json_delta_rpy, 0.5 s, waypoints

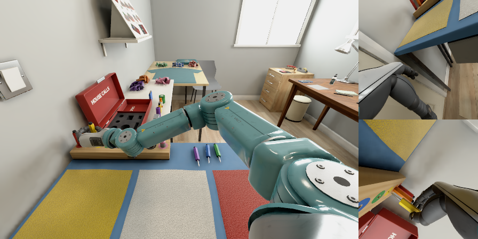R 708 -208 977, 93 -34 -12, 35 94 1, 14, tips 15 30 125, 21 59 126, 4 60 125. L 332 106 794, -3 0 -100, -100 0 3, 96, tips 15 12 123, 21 -106 124, 4 -106 125. Base. Head -50 32. Camera 155 -69 1313, 55 -65 -53, -77 -64 0

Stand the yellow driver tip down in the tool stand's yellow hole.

{"right": {"position": {"x": 0.2, "y": -0.3, "z": -6.9}, "grip": 0.00, "thumb": {"thumb_x": 1.3, "thumb_y": 14.5, "thumb_z": -4.5}, "index": {"index_x": -0.4, "index_y": -8.8, "index_z": -2.9}, "middle": {"middle_x": 0.2, "middle_y": -4.8, "middle_z": -2.0}}, "base": {"forward": 0.1, "left": 0.0, "turn_left": 0.0}, "head": {"pan": 0.2, "tilt": 0.1}}
